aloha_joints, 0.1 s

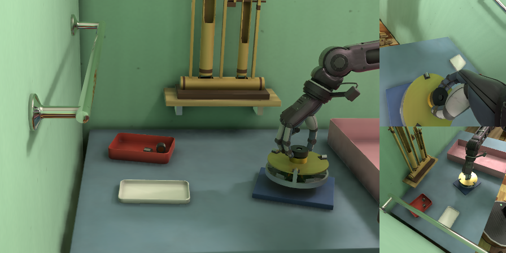R joints 114 76 -125 117 101 -50 -22, 409 -251 900, -8 -12 -99, 54 83 -15, 35, tips 12 15 104, 21 63 105, 5 64 105, -8 35 48, -18 34 43. Torso joints 612. Base. Camera -118 772 1373, 59 -72 -36, -76 -64 4
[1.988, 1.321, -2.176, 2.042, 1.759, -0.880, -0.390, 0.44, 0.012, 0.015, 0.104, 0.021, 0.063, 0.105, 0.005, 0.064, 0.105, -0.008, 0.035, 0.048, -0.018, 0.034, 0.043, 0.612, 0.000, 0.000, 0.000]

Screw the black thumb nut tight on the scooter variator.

[1.907, 1.372, -2.075, 2.192, 1.336, -0.922, 0.395, 0.26, 0.014, 0.033, 0.100, 0.019, 0.053, 0.103, 0.005, 0.055, 0.103, -0.009, 0.035, 0.047, -0.018, 0.034, 0.044, 0.613, 0.000, 0.000, 0.000]
